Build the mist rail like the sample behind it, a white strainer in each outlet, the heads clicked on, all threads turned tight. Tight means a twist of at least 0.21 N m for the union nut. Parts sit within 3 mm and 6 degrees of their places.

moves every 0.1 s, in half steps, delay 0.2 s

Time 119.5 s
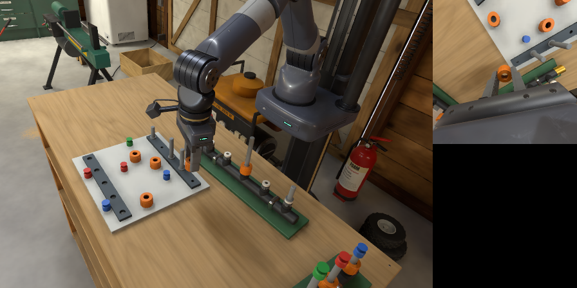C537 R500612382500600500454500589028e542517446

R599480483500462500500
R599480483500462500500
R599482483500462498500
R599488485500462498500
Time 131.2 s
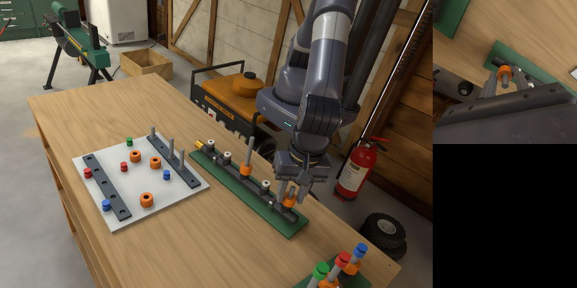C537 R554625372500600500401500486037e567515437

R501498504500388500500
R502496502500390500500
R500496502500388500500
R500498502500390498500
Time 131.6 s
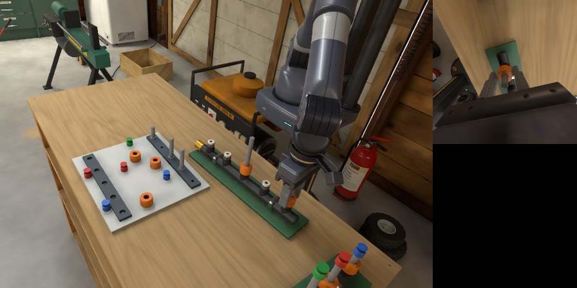C537 R554625372500600500443500418037e567515437

R500500502500388498500
R500500502500388500500
R500498502500388500500
R500498502500388498500
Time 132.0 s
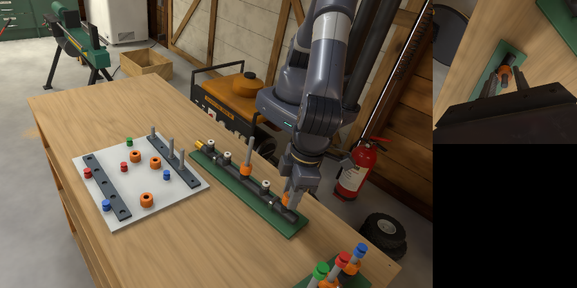C537 R554625372500600500523500403037e567515437

R500498502500390498500
R499498504498390498500
R500498502498388500500
R500498502500388500500
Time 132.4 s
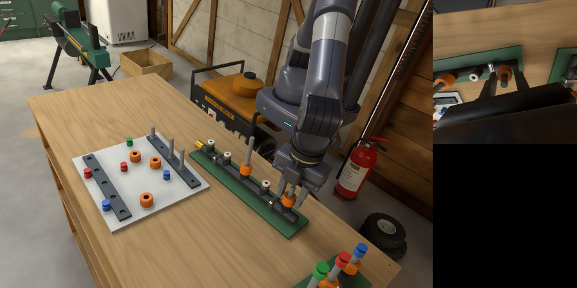C537 R554625372500600501588500452037e567515437

R502498502500390500500
R500498502500388500500
R500498502500388500500
R500498502500390498500
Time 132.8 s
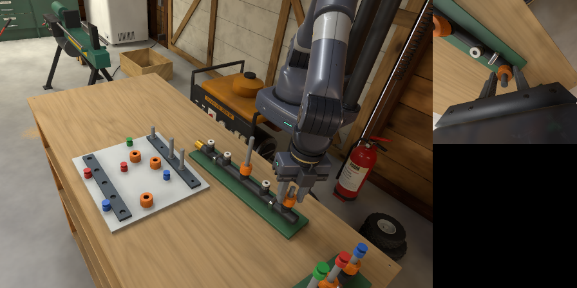C537 R554625372500600500594500533037e567515437

R500500502500388498500
R500500502500388500500
R500498502498388500500
R499498504498390498500
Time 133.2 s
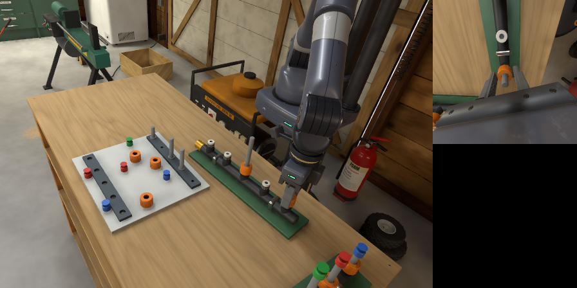C537 R554625372500600500539500592037e567515437

R499498504500388500500
R500498502500388500500
R502498500500388500500
R500498502500388498500
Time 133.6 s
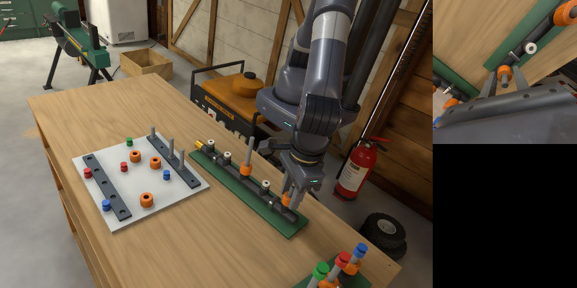C537 R554625372500600500457500590037e567515437

R500498502500414498500
R500498502498458500500
hold
hold
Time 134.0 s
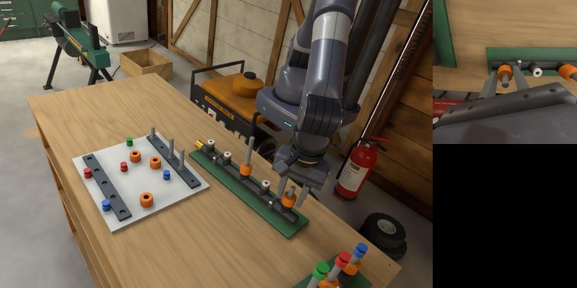C537 R554625372500600500409500542037e567515437

hold
R500498502500500500463
hold
hold
hold
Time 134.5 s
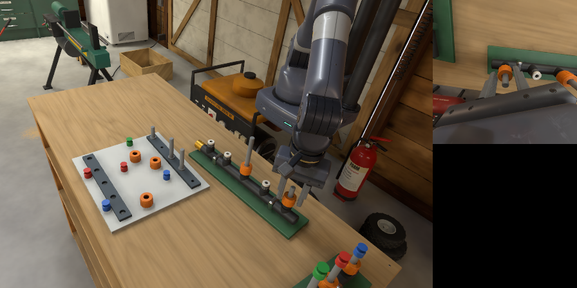C537 R554625372500600500409500540032e567515437

hold
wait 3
R500500502500548500500
R500500502500594500500
R500502502500610500500
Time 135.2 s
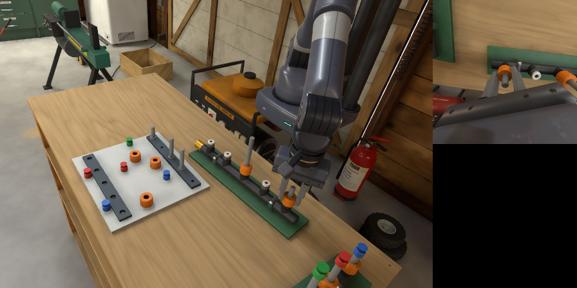C537 R554625372500600500410500544029e567515437

R500502502500610500500
R500502502500612500500
R500502502500610502500
R500502502502612502500
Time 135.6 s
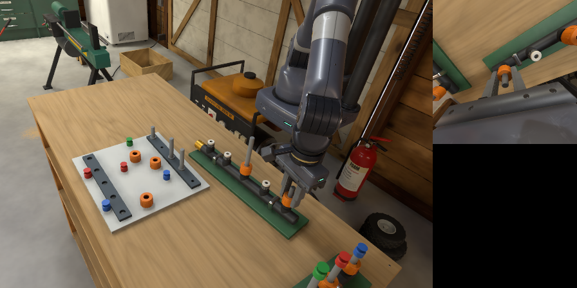C537 R554625372500600500471500596029e567515437

R500502502502612500500
R500502502500612500500
R500502502500612500500
R500502502500610500500
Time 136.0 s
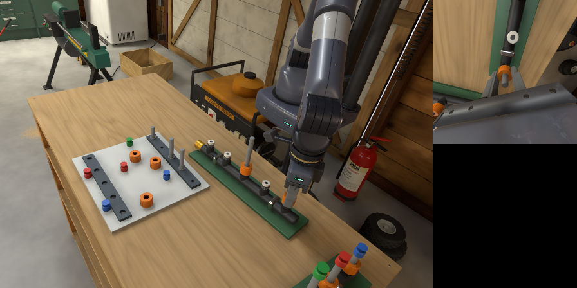C537 R554625372500600500552500585029e567515437

R500502502500610500500
R500502502502612500500
R500502502502612500500
R500502502500612500500
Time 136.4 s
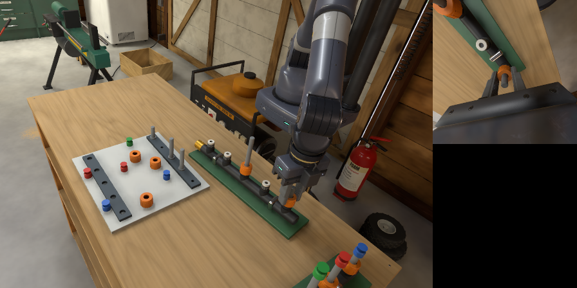C537 R554625372500600500598500519029e567515437

R500502502500612500500
R500502502500612502500
R500502502500612502500
R500502502500612502500
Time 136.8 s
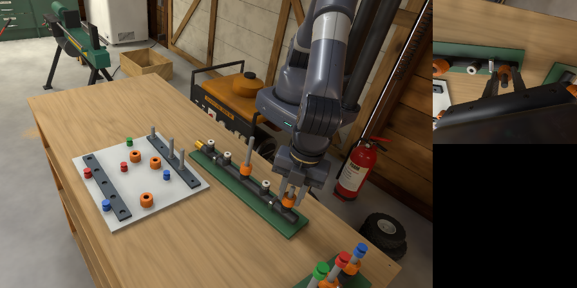C537 R554625372500600500580500440029e567515437

R500502502502612502500
R500502502502612500500
R500502502502610500500
R500502502502610502500
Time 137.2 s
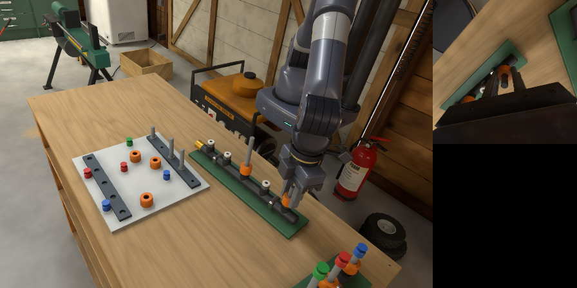C537 R554625372500600500508500400029e567515437

R500502502502612502500
R500502502502612500500
R500502502500612500500
R500502502500612500500
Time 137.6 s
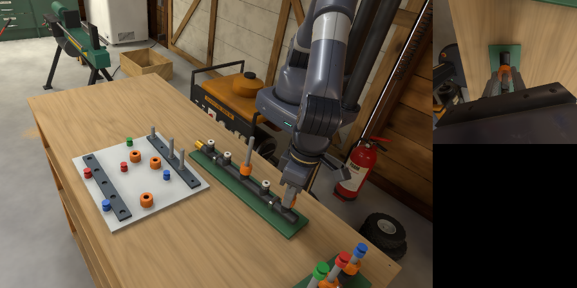C537 R554625372500600500432500427029e567515437

R500502502500604500500
R500502502500564500500
R500502502500522500500
hold
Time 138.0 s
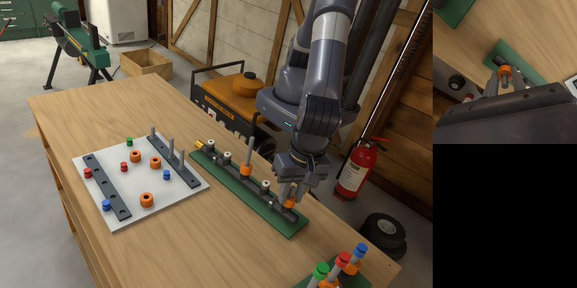C537 R554626372500600500400500496029e567515437

hold
R500502502500500500510
R500502502500500500508
hold
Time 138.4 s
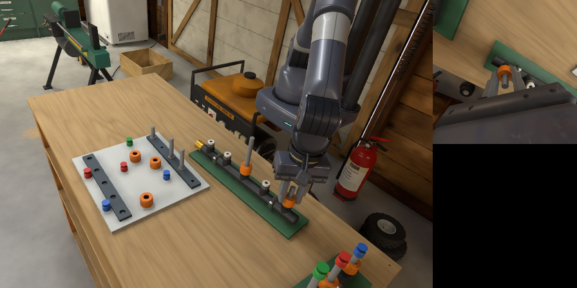C537 R554626372500600500400500500029e567515437

R500498502500498500500
R500496502500492500500
R500498502500454500500
R500498502500412500500
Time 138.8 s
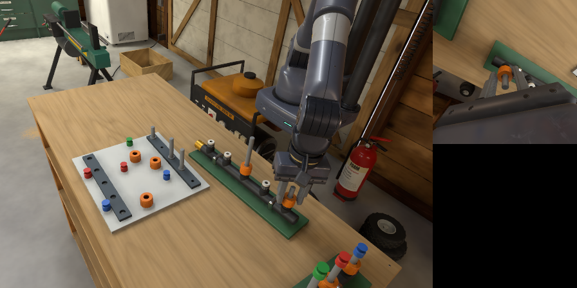C537 R554626372500600500400500499037e567515437

R499498504500392500500
R499498504500388498500
R500498502500390498500
R500498502500388500500
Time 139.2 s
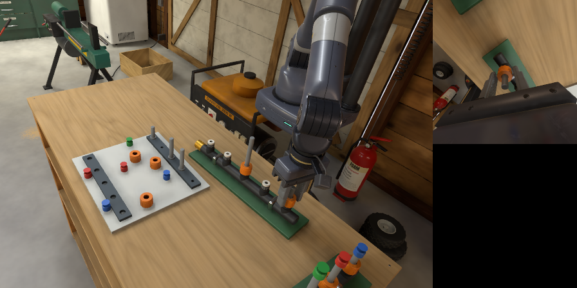C537 R554626372500600500421500439037e567515437

R502498502498390500500
R502498502500388498500
R500498502500388498500
R500498502500388500500
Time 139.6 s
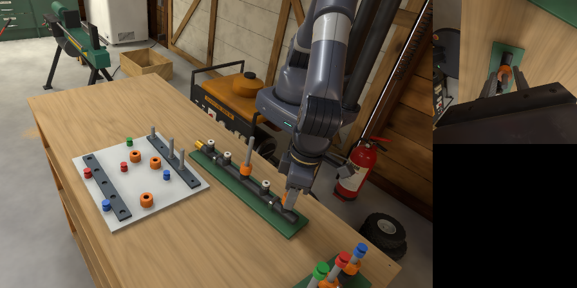C537 R554626372500600500492500400037e567515437

R499498504500388500500
R500498502500390498500
R500498502500390498500
R500500502498388500500
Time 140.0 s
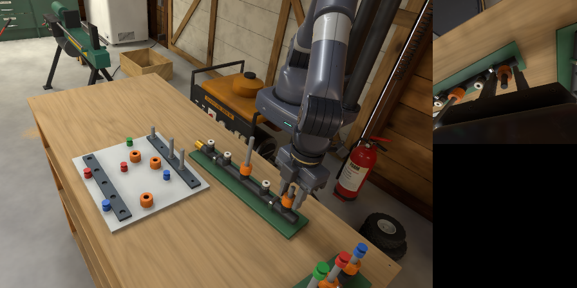C537 R554626372500600501569501427037e567515437

R500500502498390500500
R500498502500388500500
R500498502500388500500
R500498502500388498500
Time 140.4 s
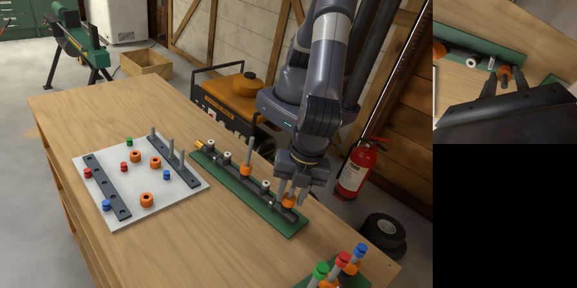C537 R554626372500600500600500502037e567515437

R500498502500388498500
R500498502500390500500
R500498502500390500500
R500498502500390500500
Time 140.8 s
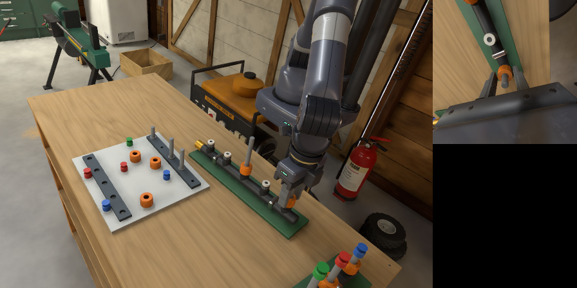C537 R554626372500600500565500576037e567515437

R499498504498388500500
R501498504498388498500
R500498502500388498500
R500500500500390500500
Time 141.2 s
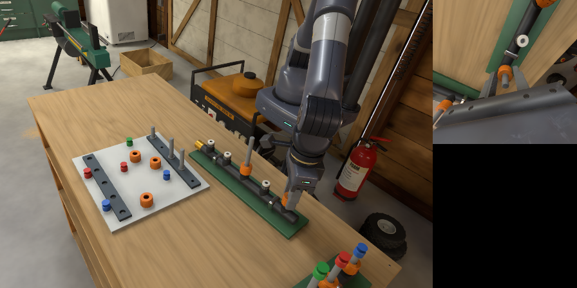C537 R554626372500600500487500599037e567515437

R500500502500390500500
R499498504500396500500
R500498502498436500500
R500498502498476500500
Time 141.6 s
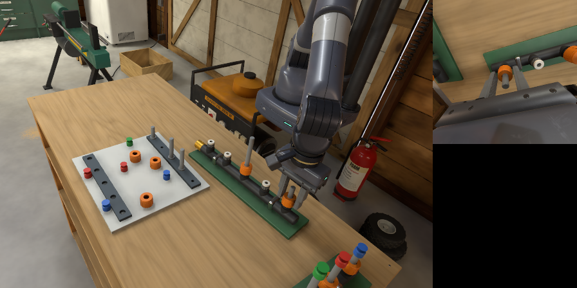C537 R554626372500600500418500558037e567515437

hold
hold
R500498502500500500463
hold
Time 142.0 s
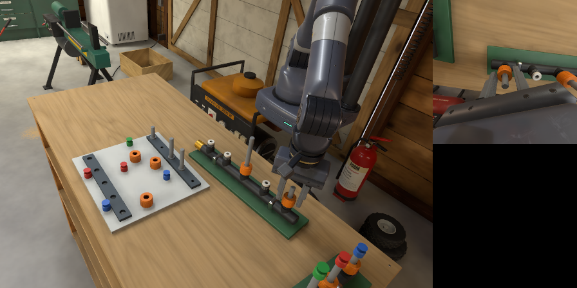C537 R554626372500600500409500540037e567515437

hold
hold
hold
hold
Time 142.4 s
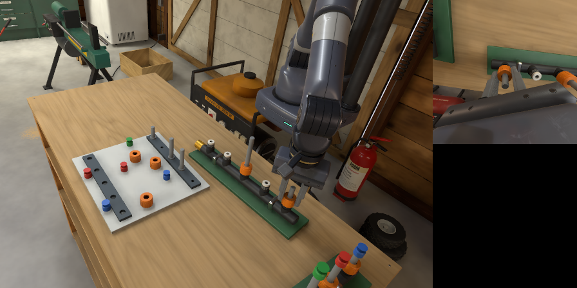C537 R554626372500600500409500540029e567515437

R500500502500548500500
R500500502500594500500
R500500502500610500500
R500500502500610500500
R500502502500612500500
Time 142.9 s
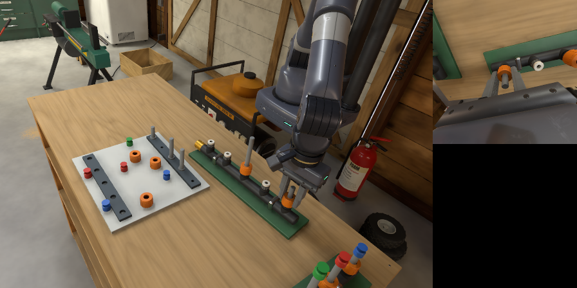C537 R554626372500600500443500582029e567515437

R500502502500612500500
R500502502500610502500
R500502502500610502500
R500502502500610500500
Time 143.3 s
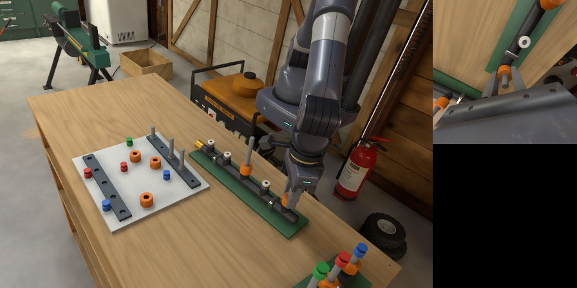C537 R554626372500600500523500597029e567515437

R500502502500614500500
R500502502502612500500
R500502502502612500500
R500502502500612500500
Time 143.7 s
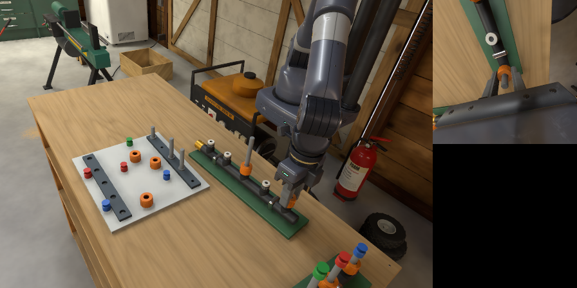C537 R554626372500600500588500548029e567515437

R500502502500612500500
R500502502500612502500
R500502502502610502500
R500502502502612502500
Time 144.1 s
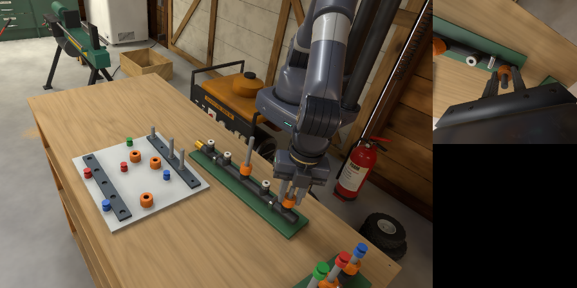C537 R554626372500600500594500467029e567515437

R500502502500610502500
R500502502500612502500
R500502502502612502500
R500502502502612502500
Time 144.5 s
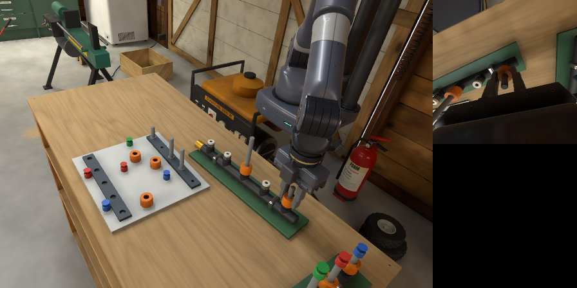C537 R554626372500600500539500408029e567515437

R500502502502612502500
R500502502502612500500
R500502502500612500500
R500502502500612500500
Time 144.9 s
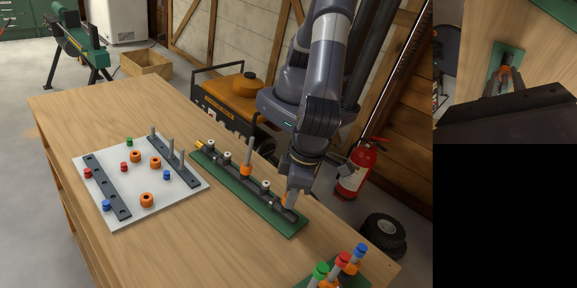C537 R554626372500600500458500409029e567515437

R500502502502612500500
R500502502502612500500
R500502502502602500500
R500502502500566500500
